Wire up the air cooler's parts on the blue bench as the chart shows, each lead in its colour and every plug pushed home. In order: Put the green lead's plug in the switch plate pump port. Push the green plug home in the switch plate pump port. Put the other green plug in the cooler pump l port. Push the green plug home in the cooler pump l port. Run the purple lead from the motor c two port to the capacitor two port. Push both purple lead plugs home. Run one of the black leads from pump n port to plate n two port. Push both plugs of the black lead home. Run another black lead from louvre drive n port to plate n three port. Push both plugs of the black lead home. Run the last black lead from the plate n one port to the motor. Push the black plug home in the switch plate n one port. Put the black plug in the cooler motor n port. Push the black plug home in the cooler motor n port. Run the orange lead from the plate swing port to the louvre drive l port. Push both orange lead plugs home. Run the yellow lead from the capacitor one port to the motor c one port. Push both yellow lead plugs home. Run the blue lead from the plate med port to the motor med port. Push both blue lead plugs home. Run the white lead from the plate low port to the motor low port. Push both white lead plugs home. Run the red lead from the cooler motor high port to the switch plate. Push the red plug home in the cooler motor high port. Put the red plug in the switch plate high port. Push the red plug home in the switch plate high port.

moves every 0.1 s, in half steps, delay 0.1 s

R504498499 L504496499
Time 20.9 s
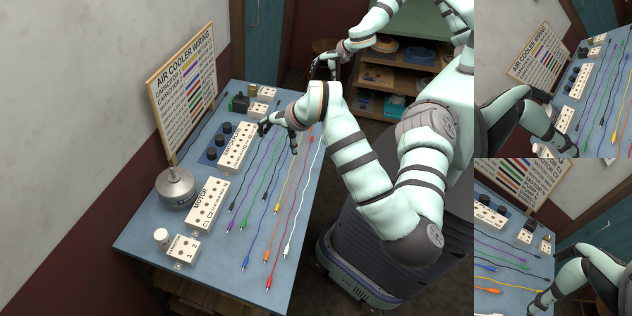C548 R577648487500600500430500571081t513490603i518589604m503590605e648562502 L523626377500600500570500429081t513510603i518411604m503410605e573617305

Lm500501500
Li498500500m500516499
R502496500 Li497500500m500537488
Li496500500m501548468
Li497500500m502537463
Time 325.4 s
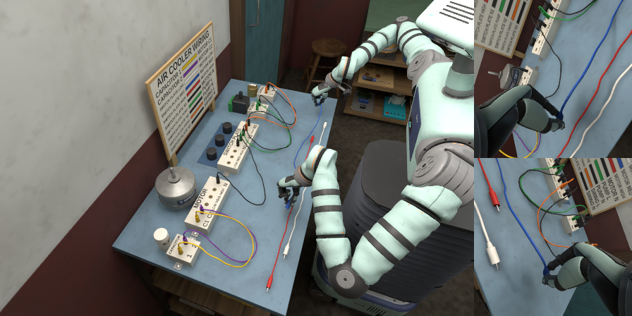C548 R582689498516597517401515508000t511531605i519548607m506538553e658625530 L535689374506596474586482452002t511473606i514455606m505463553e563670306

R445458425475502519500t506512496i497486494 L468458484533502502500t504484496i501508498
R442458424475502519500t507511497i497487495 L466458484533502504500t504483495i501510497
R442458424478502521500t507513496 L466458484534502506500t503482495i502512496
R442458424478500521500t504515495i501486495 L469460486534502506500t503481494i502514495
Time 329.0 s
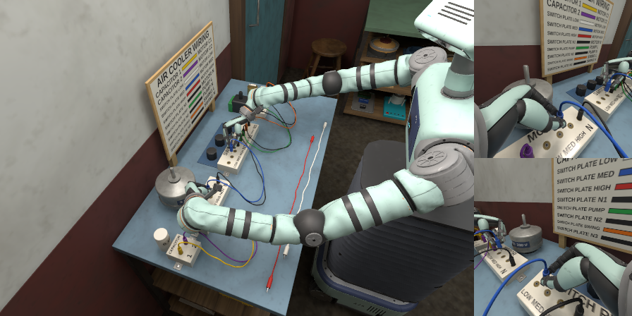C548 R490684432494570429400500509002t513528605i514547606m506538555e587653483 L472684383543569558580500440002t514473606i514454606m505463555e543659335

hold
R504502501 L507504503
R505510503 L507512503498500500500
R507512503502500500500 L507514503496500501500
R506510501 L507514505
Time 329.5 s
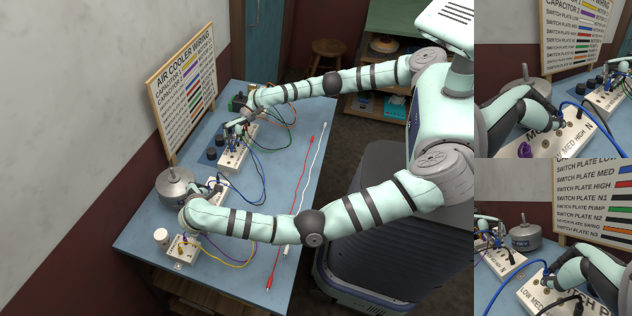C548 R490685432494570429400500509002t513528605i514547606m505538555e588654483 L472686383543570557580500440002t514473606i514454606m505463555e543660335

R504510499 L507512503
R504508499 L504508501t500486496
R504506501 L504504501
R504504501t500511497i501490497 L504504501
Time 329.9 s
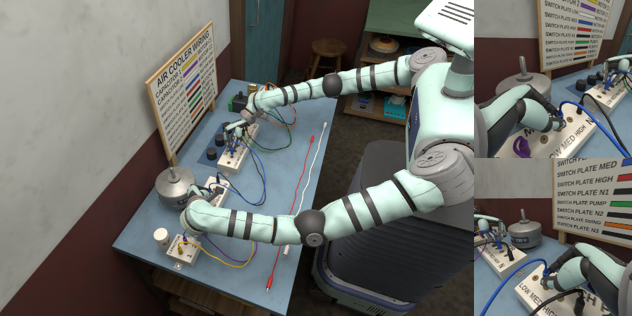C548 R491688432494570429400500508002t513528605i514547606m506538555e588655482 L472689384543570557580499440002t514473606i514454606m505463555e544661335

R504502501
Lt500486496
Lt499485496i501510497
Rt501513496i501489496 Lt500483495i502511496m500500499
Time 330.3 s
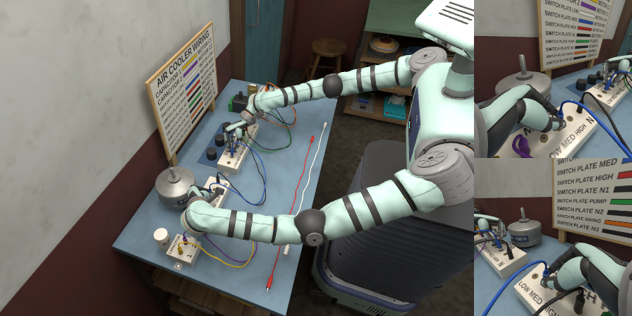C548 R491689432494570429400500508002t512527605i514546606m506538555e588655482 L472690384543570557580499440002t513473606i514454606m505463555e544661336

Rt501515496i502487496m500500499 Lt500481494i502513495m500500498
Rt501517495i502486495 Lt500480493i502515494
R504500499t502519494i503485494m500500498 Li502517493
Rt502520494i503484494 Li503518493
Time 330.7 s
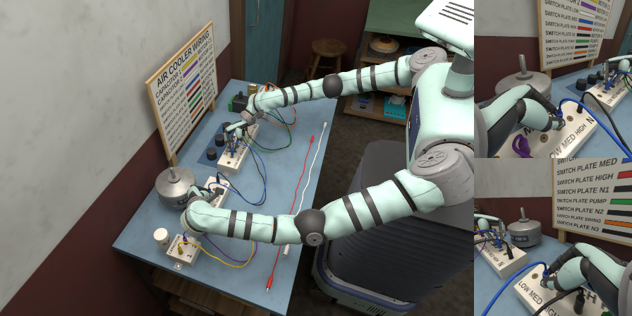C548 R491689432494570429400500508002t512526606i514545606m506538554e588655482 L472690384543570557580499440001t513471606i513452607m505462553e544661336

R502500502
hold
Rt502519494
hold
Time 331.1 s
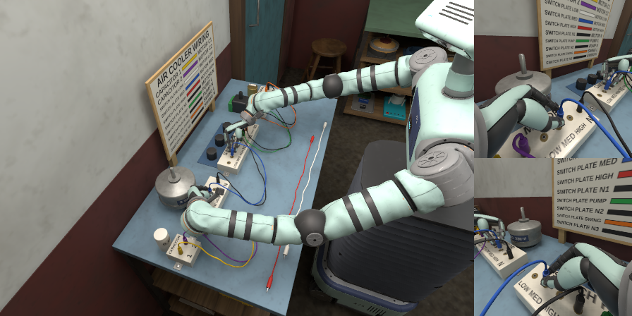C548 R491690432494570429400500508002t512527606i514546606m506538553e588656481 L473690384543570556580499440000t513470605i521453607m505463553e544661336

Lt503483494
L503498504500500502500
hold
L502500502t504482494i495518493
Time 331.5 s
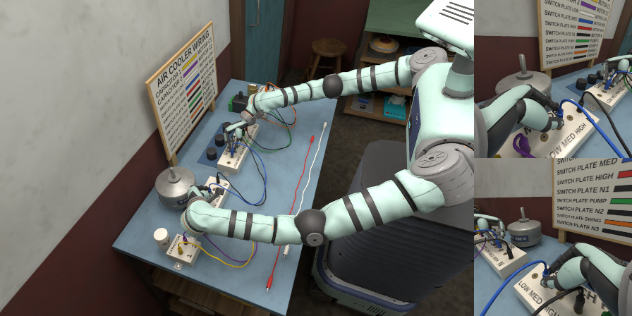C548 R491690432494570429400500508002t512527606i514546606m506538553e588656481 L472690384543571556580499440000t512470605i521454607m505463553e544661336

L502502502
L503500504t505482494i496519492
hold
Lt506481493i500517493
